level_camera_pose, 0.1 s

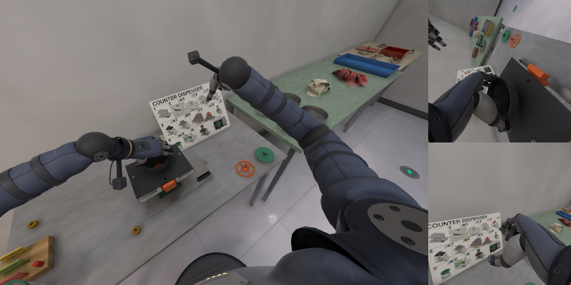R -13 281 532, -36 86 35, 22 -29 93, 43, tips 15 7 124, 15 87 125, 6 44 74, -10 40 66, -22 39 59. L -222 458 341, -18 93 32, -87 0 -49, 96, tips 10 15 121, 22 -112 122, 6 -108 125, -11 -106 122, -28 -100 105. Base. Head -21 47. Camera 661, 0 73 68, 100 0 0
R497570383464586535522471593043t500500500i500500500m500500500r500500500l500500500 L444614335482593532413500451096t500500500i500500500m500500500r500500500l500500500 B500500500 E500500

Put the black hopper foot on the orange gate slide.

R497570383464587535522471593043t499500500m500500499 L444615335483593533412501452095t496470503i497529507m499518501r501507502
